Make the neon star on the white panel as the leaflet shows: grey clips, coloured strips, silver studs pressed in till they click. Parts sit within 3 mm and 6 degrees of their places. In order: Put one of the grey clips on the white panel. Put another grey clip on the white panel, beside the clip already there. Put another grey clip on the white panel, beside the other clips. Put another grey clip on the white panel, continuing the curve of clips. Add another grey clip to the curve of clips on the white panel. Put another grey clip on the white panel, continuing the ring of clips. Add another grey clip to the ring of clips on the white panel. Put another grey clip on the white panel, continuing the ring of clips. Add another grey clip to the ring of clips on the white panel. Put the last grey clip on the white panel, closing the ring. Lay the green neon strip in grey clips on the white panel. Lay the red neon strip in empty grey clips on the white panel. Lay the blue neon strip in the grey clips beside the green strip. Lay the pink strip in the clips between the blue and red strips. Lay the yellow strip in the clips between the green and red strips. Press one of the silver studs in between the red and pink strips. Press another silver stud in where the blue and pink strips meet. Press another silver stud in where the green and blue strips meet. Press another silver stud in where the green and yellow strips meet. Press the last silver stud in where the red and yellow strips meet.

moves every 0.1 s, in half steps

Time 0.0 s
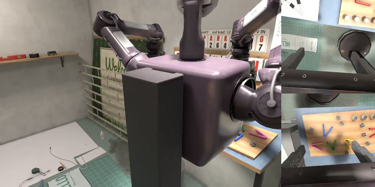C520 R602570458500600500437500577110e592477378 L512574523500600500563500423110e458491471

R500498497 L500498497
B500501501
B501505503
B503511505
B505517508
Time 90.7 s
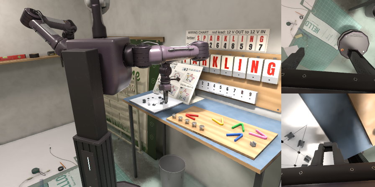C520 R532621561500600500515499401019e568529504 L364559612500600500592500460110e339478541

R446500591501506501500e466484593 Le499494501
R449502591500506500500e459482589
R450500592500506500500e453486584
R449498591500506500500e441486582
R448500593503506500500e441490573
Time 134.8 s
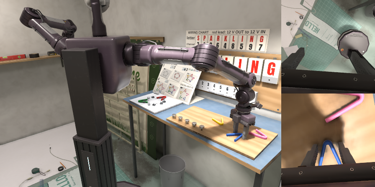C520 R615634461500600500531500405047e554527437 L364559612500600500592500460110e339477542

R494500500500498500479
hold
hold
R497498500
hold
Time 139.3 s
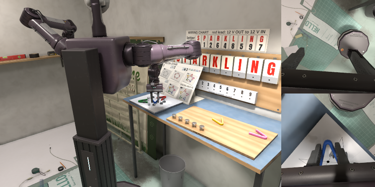C520 R513624564500600499401500515031e563530516 L364558612500600500592500460110e339477542

R450514544501534501500
R465524531501528499500
R481524518501518499500
R491520508501508501500
R496510502
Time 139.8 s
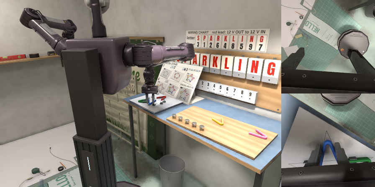C520 R507629570500600500405500533031e557534526 L364559612500600500592500460110e339478541

hold
hold
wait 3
R499502499
hold
hold
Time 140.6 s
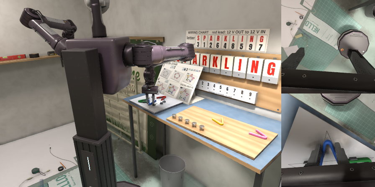C520 R507629570500600500405500532031e557534526 L364559612500600500592500460110e339478541

hold
R497508497
R497516495499498499500
R497518495500496500500
R497516497
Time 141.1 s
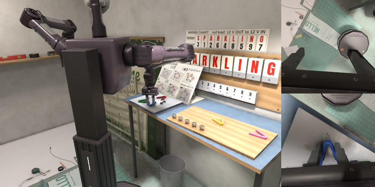C520 R507632569500600500405500531031e557535526 L364559612500600500592500460110e339478541

R496514499
R497514500
hold
hold
R499504499500500500504
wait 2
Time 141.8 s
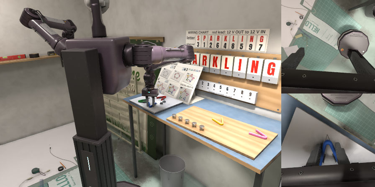C520 R507634569500600500405500531033e557537526 L364559612500600500592500460110e339478542

hold
R497504500500500500490
hold
hold
R497500500
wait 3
R497500497500500500510
hold
hold
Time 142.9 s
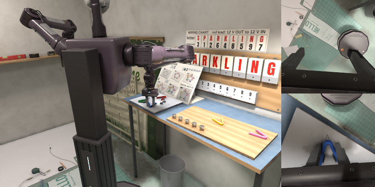C520 R507634569499600500405499531033e557537526 L364559612500600500592500460110e339478541

hold
hold
hold
hold
R497488500
R499470499500500497504
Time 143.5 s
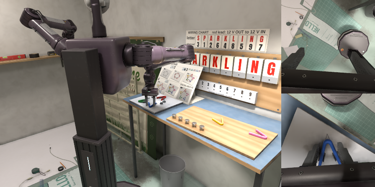C520 R507632569500600500405500531043e557536526 L364559612500600500592500460110e339478541

R508456491500498497500
R519450482500492500500
R536462465500488500500
R554482451500488500500
R567494439499488501500e542486404
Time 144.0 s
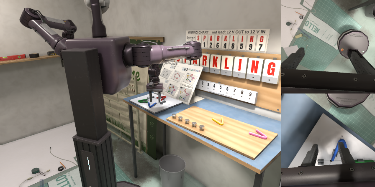C520 R518623561500600500403500523047e564531515 L364559612500600500592500460110e339478541

R577498432500488500500
R578500427500488500500
R579502426499488499500
R579502429499488499500
R579500429499490499500
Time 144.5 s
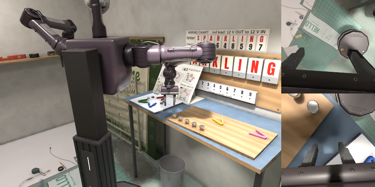C520 R540623541500600500401500511047e571530484 L364559612500600500592500460110e339478541

R581500427500490500500
R581500427500488500500
R581500427499488499500
R581500430500488497500
R582500428501488499500
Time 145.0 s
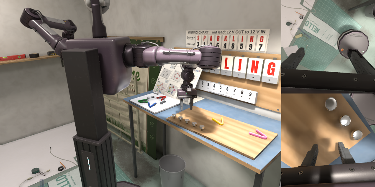C520 R564623521500600500400500500047e565531455 L364559612500600500592500460110e339478542

R581500427500488500500
R581500427499488499500e467506444
R579500429499488499500
R579500429500488500500
R581500427500488500500
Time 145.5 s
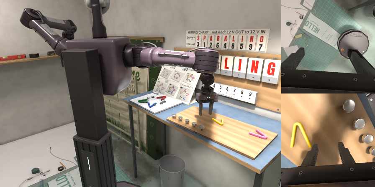C520 R587623501499600500401499489047e556531440 L364559612500600500592500460110e339478542

R582498428500488497500
R581498427500488497500
R581500427499488499500
R579500429499488499500e511484515
R581498430501488499500
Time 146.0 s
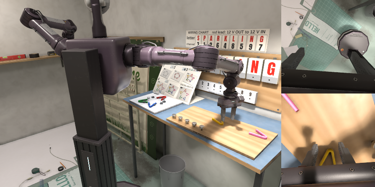C520 R610623481499600500403499477047e555528438 L364558612500600500591500460110e339478542

R579500429501488499500
R579500429499490499500
R581498430499488499500
R573498436499488499500
R562500442499490499500
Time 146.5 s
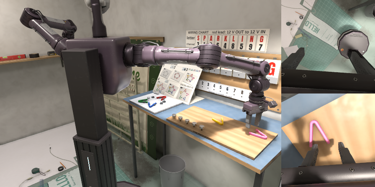C520 R633623462499600500406499467047e562528448 L364559612500600500591500460110e339478542

R547504453501488499500
R533510465501488499500
R519512479499490499500
R504512493499492499500e513524549
R494510498e506512524
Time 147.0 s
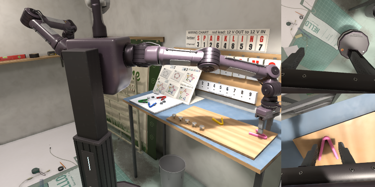C520 R641626455499600500409499458047e568534464 L364559612500600500592500460110e339478542

Re502510515
hold
hold
R487500502
R490510505
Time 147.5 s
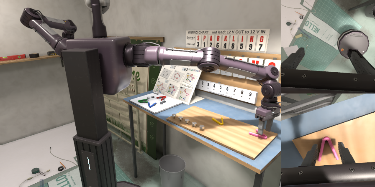C520 R641627455499600500409499458047e568534464 L364559612500600500592500460110e339478542

R492520506
R493524507
R493524505
R489520504
R487512499
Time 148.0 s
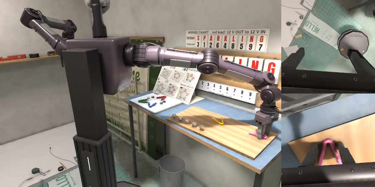C520 R642634457499600500409499458047e568537467 L364559612500600500592500460110e339478542

R489504498
hold
R490498502
R490498502500500500480
hold
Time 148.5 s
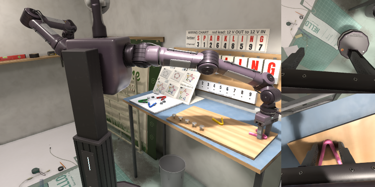C520 R642635457499600500409499458047e568538468 L364559612500600500592500460110e339478542

hold
R489496498500502497500
hold
R489496501
hold
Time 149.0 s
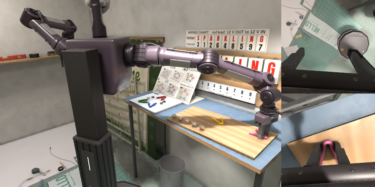C520 R642634456500600500409500459032e568537466 L364559612500600500592500460110e339478542

R490496502500500500500
hold
R489496501500500500492
hold
R489498501
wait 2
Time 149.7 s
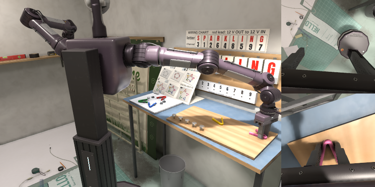C520 R642635457499600500409499458032e568538467 L364559612500600500592500460110e339478542

hold
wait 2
R486494501
hold
R487494499
hold
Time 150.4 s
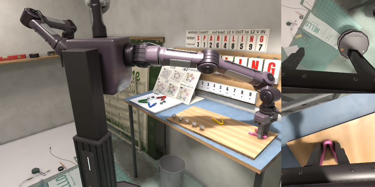C520 R641634457499600500409499458032e568537466 L364559612500600500592500460110e339478542

hold
hold
R490478499
R487458502
R478450513501498499500
R465454528500494500500
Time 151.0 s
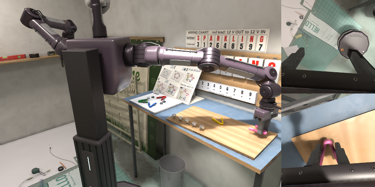C520 R640627458500600500409500458032e567533461 L364559612500600500592500460110e339478542

R450470544500492500500
R440490562500492500500
R431500572501492501500
R426502581501490501500
R424500583501490501500
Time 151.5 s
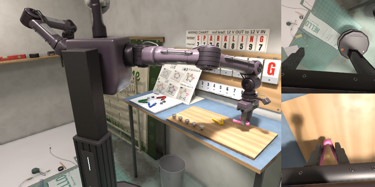C520 R625623475501600500413500450032e560529446 L364559612500600500592500460110e339478542

R423500584501492501500
R424500583499492501500
R427500582499492501500
R427500582501492501500
R426500584501492501500
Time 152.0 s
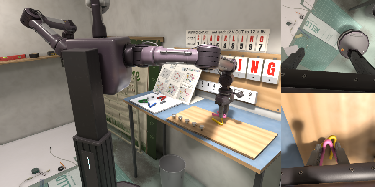C520 R605624498500600499417500444032e560529445 L364559612500600500592500460110e339478542

R427500582500492500500
R427500582500492500500
R427498582501490501500
R424498583501490501500
R426500581500492500500
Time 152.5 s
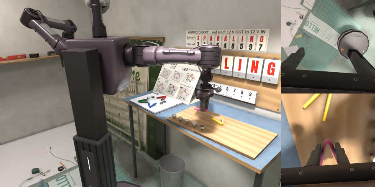C520 R588623519500600500422500438032e565530455 L364559612500600500592500460110e339478542

R427500582500492500500
R427500582500492500500e521506567
R427500582500492500500e517502574
R427498582501492501500e513502579
R426500581501492501500
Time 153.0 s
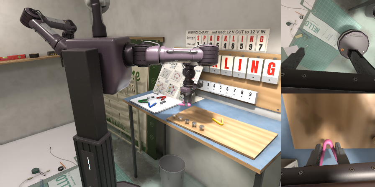C520 R566624544500600500427500431032e570531476 L364559612500600500592500460110e339478542

R426500581500490500500
R427500580500490500500
R427500582500492500500e490506590
R427500582501492501500e484492590
R434500575503492500500e480486586
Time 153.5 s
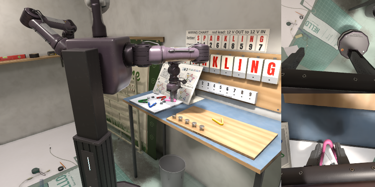C520 R548624565500600499433499426032e568532503 L364559612500600500592500460110e339478542

R443500564501492499500e478482574
R455510548500492500500e478490555
R468518533500492500500
R481522518501492501500
R492520506
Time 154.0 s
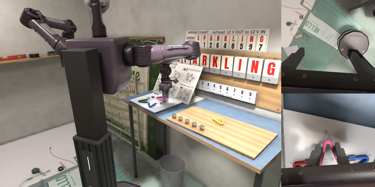C520 R536627579500600499439499420032e562531518 L364559612500600500591500460110e339478541

R496510502501498499500
hold
R496500499
hold
hold
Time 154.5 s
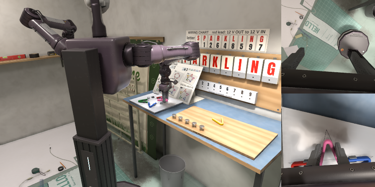C520 R536628580500600500440500420032e562532518 L364559612500600500592500460110e339478542

hold
R500500497
R503502497
hold
hold
hold
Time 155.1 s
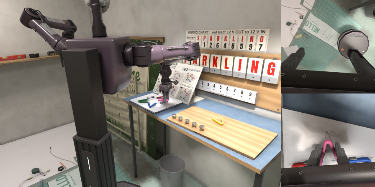C520 R536629579500600500440500420032e562532518 L364559612500600500592500460110e339478542

R499508499500498500500
R500516497
R500518497500498500500
R499516499
R497514500
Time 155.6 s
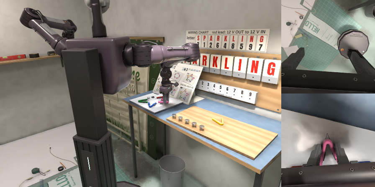C520 R537633579500600500441500419032e562533518 L364559612500600500592500460110e339478542

R497514500
hold
hold
hold
hold
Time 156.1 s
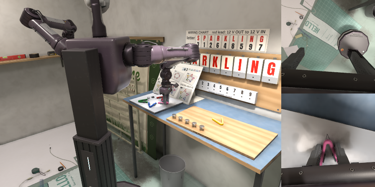C520 R537634579500600500441500419032e562534519 L364559612500600500592500460110e339478542

R497500497500500500511
hold
hold
hold
hold
hold
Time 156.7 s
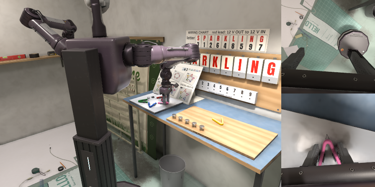C520 R537634579500600500441500419043e562534518 L364559612500600500592500460110e339478542

R497490500
R497472500
R504456493500506500505
R513448479500514500500
R526458462500520500500
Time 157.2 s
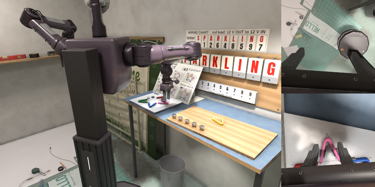C520 R538627578500600500439500421043e564531515 L364559612500600500592500460110e339478542

R542480444499522499500
R552494432500522500500e526492419 Le503498500
R556500424500522500500
R559500418500522500500
R560500417500522500500
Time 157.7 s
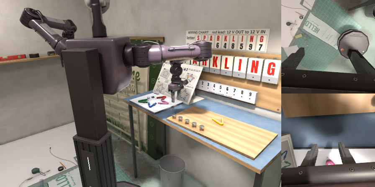C520 R551623561500600500424500436048e570529493 L364559612500600500592500460110e339478541

R560500417499522499500
R560500420499522499500
R560500420500522500500
R560500420500520500500
R560500420499520499500
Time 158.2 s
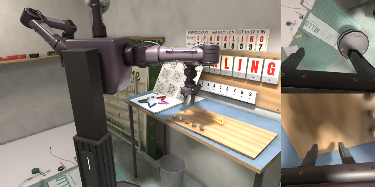C520 R571623536500600500411500455048e569530467 L364559612500600500592500460110e339478542

R560500420499522499500
R562500418500522500500
R562500418500522500500
R560500420500522500500
R560500420500522500500e477506456
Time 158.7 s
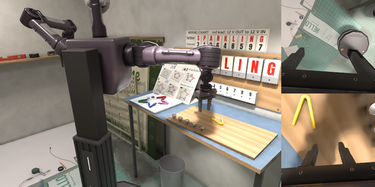C520 R587623516500600500404499472048e563530450 L364559612500600500592500460110e339478542

R558500423499522499500e479508463 Le505500497
R552498429499522499500e484506475
R544502441500522500500
R531510453500522500500
R518514471500518497500
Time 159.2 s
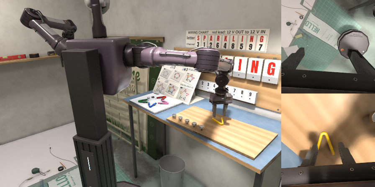C520 R603624496499600500400499495048e558531442 L364559612500600500592500460110e339478542

R509516487500512497500
R501514493
hold
hold
hold
hold
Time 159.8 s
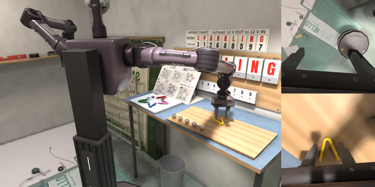C520 R604627494500600500400500500048e558531442 L364559612500600500592500460110e339478542

hold
R496498502
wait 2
R496500499
hold
R496502499e506488511 Le497490500
R499510501
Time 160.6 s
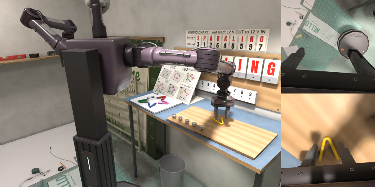C520 R604627494500600500400500500048e558530443 L364559612500600500591500460110e339477542

R502518504
R499520504
R499518504
R497518500
R499518499
